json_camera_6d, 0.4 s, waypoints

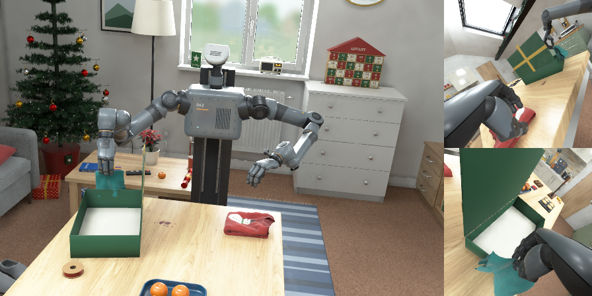R -463 94 1852, -10 86 50, 12 51 -85, 0, tips 17 45 120, 25 58 124, 6 57 123, -13 54 121. L 136 152 1966, -44 90 -1, 54 27 79, 27, tips 17 -25 124, 25 -69 124, 6 -69 124, -15 -69 121. Base. Camera 917, 7 -94 -34
{"right": {"position": [-0.463, 0.094, 1.852], "rotation": [0.987, 0.022, 0.157, 0.124, 0.507, -0.853], "gripper": 0.000, "thumb": [0.017, 0.045, 0.120], "index": [0.025, 0.058, 0.124], "middle": [0.006, 0.057, 0.123], "ring": [-0.013, 0.054, 0.121]}, "left": {"position": [0.136, 0.152, 1.966], "rotation": [-0.717, -0.341, 0.608, 0.543, 0.273, 0.794], "gripper": 0.027, "thumb": [0.017, -0.025, 0.124], "index": [0.025, -0.069, 0.124], "middle": [0.006, -0.069, 0.124], "ring": [-0.015, -0.069, 0.121]}, "base": [0.000, 0.000, 0.000]}

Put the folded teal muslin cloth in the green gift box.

{"right": {"position": [-0.461, 0.101, 1.845], "rotation": [0.989, 0.024, 0.149, 0.115, 0.517, -0.848], "gripper": 0.000, "thumb": [0.020, 0.064, 0.110], "index": [0.024, 0.043, 0.117], "middle": [0.006, 0.050, 0.120], "ring": [-0.013, 0.053, 0.121]}, "left": {"position": [0.136, 0.152, 1.966], "rotation": [-0.717, -0.340, 0.608, 0.543, 0.273, 0.794], "gripper": 0.027, "thumb": [0.017, -0.024, 0.123], "index": [0.026, -0.069, 0.124], "middle": [0.006, -0.068, 0.124], "ring": [-0.015, -0.068, 0.121]}, "base": [0.000, 0.000, 0.000]}
